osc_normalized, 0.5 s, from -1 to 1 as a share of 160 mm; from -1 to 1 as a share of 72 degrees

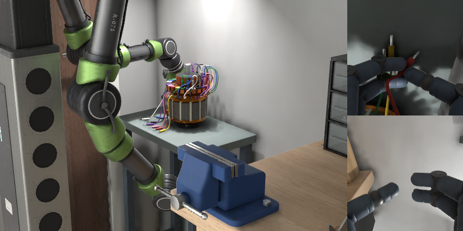R 391 -283 -1, 100 7 0, -7 100 1, 14, tips 0 -16 130, 12 15 131, -12 15 131. L 582 302 17, -10 -4 -99, 99 -5 -10, 0, tips 0 7 129, 12 -8 131, -12 -3 130. Base. Camera -619 -1354 672, 55 77 -32, 81 -59 -1

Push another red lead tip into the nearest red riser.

[0.000, 0.000, 0.000, 0.000, 0.000, 0.000, 0.77, 0.000, 0.000, 0.000, 0.000, 0.000, 0.000, 0.000, 0.000, 0.000, -0.023, -0.028, -0.057, -0.033, 0.083, -0.011, 1.00, 0.000, 0.000, 0.000, 0.000, 0.000, 0.000, 0.000, 0.000, 0.000, 0.000, 0.000, 0.000]
